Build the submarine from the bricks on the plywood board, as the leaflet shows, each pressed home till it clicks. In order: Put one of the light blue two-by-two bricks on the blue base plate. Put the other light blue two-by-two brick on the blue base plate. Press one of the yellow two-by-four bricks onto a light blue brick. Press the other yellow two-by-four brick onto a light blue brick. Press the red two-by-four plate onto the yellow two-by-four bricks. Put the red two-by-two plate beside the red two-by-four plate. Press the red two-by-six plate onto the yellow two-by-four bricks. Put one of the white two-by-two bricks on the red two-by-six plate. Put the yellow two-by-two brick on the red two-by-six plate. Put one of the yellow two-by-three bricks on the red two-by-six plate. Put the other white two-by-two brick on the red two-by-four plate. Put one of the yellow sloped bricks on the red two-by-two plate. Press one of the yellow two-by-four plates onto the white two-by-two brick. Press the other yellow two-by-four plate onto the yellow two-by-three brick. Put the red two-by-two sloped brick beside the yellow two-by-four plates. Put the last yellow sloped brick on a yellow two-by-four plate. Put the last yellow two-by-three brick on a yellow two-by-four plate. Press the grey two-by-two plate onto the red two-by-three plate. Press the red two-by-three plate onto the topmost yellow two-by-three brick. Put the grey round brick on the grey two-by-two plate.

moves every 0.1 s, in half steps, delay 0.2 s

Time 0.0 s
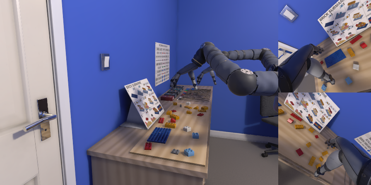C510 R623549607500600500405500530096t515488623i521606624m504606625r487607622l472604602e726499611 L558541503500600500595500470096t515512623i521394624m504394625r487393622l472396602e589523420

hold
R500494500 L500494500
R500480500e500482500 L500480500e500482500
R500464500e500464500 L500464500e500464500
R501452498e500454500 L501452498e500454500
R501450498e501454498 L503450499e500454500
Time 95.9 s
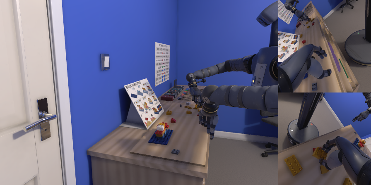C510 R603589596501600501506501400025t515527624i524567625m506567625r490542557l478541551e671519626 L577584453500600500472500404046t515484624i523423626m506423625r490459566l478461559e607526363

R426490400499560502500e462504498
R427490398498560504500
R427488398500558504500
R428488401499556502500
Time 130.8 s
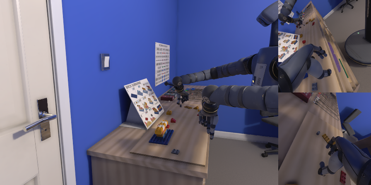C510 R584594628500600500570500571033t516514609i516580610m506544574r490540566l479539560e644532620 L577584453500600500472500404046t515484624i523423626m506423625r490459566l478461559e607525363

R572520586500530500500
R555528563500514500500
R534534538
R516522517
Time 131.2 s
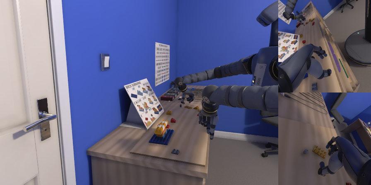C510 R599599645500600500586500551033t516514609i516580610m506544574r490540566l479539560e653531623 L577584453500600500472500404046t515484624i523423626m506423625r490459566l478461559e607526363

hold
hold
hold
R498504492
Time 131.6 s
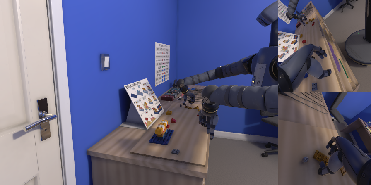C510 R601602647500600500586500551033t516514609i516580610m506544574r490540566l479539560e655531623 L577584453500600500472500404046t515484624i523423626m506423625r490459566l478461559e607526363

R496510486500502500500
R497520489
R497526496
R500524500
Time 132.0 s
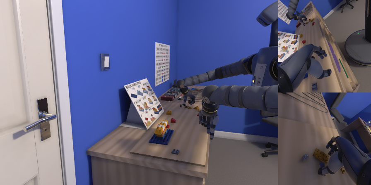C510 R600604645500600500586500550033t516514609i516580610m506544574r490540566l479539560e654533622 L577584453500600500472500404046t515484624i523423626m506423625r490459566l478461559e607526363

R500516500
R500508500
hold
hold
